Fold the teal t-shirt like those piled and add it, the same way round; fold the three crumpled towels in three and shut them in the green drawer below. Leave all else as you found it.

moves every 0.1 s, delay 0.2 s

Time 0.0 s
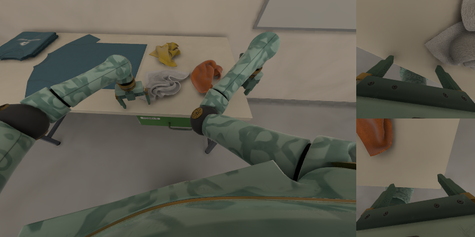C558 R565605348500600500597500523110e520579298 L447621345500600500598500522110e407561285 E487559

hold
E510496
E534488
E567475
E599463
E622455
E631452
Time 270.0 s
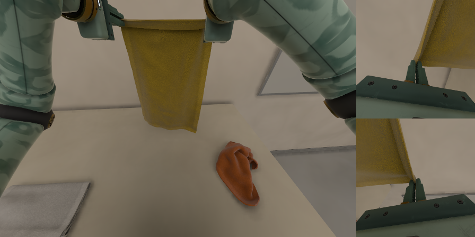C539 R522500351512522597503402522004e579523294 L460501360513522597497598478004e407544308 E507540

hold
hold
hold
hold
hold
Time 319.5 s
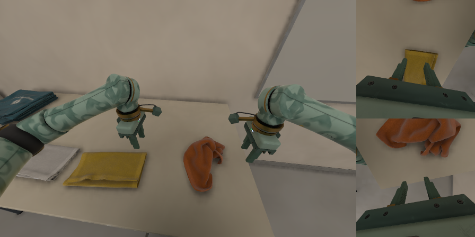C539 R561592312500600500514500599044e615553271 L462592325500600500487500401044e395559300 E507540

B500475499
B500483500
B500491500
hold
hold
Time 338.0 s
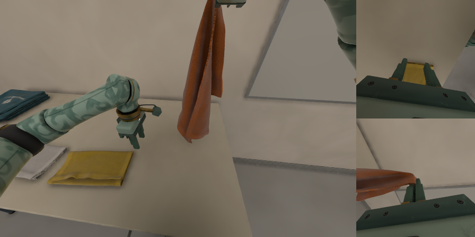C539 R525486346513521597503402521003e579512291 L462592325500600500487500401044e398559300 E507540

hold
hold
hold
hold
hold
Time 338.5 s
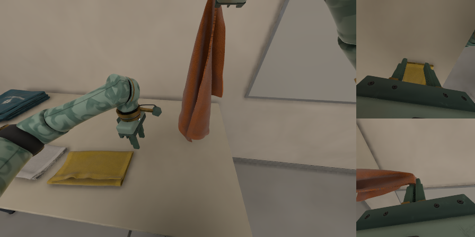C539 R525486346513521597503402521003e579512291 L462592325500600500487500401044e398559300 E507540

hold
hold
hold
hold
hold
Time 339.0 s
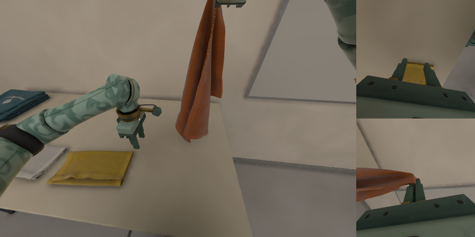C539 R525486346513521597503402521003e579512291 L462592325500600500487500401044e398559300 E507540

hold
hold
hold
hold
hold
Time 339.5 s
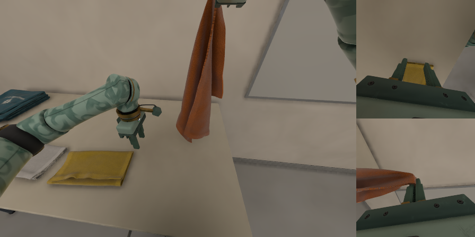C539 R525486346513521597503402521003e579512291 L462592325500600500487500401044e398559300 E507540

hold
hold
hold
hold
hold
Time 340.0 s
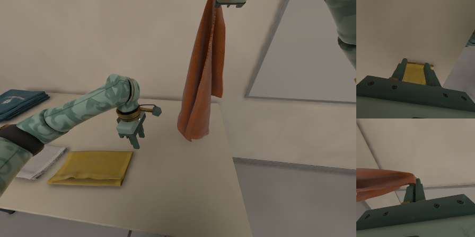C539 R525486346513521597503402521003e579512291 L462592325500600500487500401044e398559300 E507540

hold
hold
hold
hold
hold
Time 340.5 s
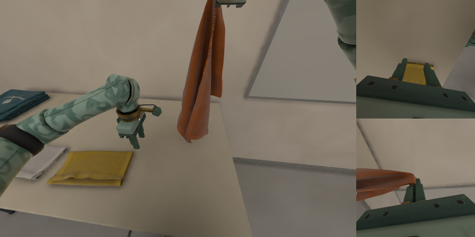C539 R525486346513521597503402521003e579512291 L462592325500600500487500401044e398559300 E507540

hold
hold
hold
R500500500
L500498499
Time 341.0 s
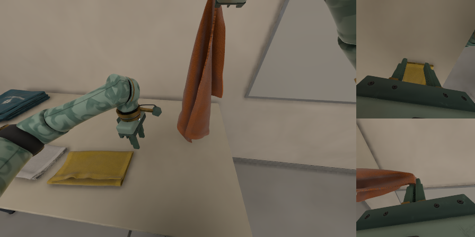C539 R525486346513521597503402521003e579512291 L462592325500600500487500401044e398559300 E507540

L500496499e498490500
L500494499e497484499
L500492500e497483498
R500500499e500499500 L500491500e498483498
Re501499500 L500489499e498482498
